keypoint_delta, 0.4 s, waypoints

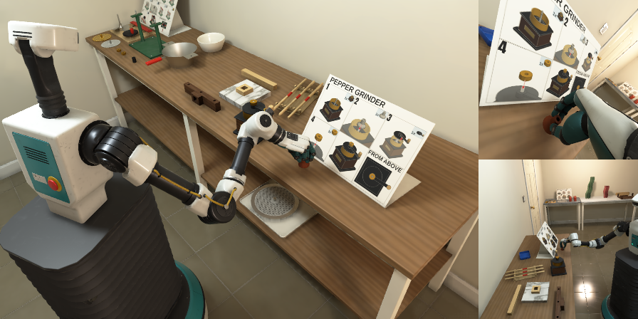R 167 846 976, 24 97 2, 96 -23 -13, 11, tips 15 34 124, 24 60 125, 6 60 125, -10 40 59, -21 40 54. Base. Camera 909, -5 65 76, 100 7 0

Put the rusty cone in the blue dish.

R505406496510498499489503502t501511497i499495498m499496498r500501497l500501498 B500500500
